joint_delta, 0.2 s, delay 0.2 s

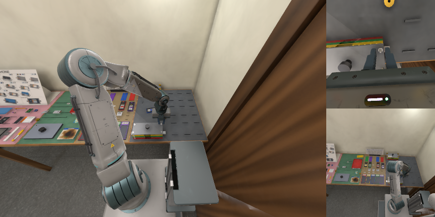R joints 63 33 -58 127 43 43 -60, -75 -366 90, 0 0 -100, -100 0 0, 20. Torso joints 545. Base. Head -91 47. Camera -78 70 703, -1 -68 -74, -100 2 0

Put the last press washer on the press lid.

R531563505336485611565500 B500500500 E501500
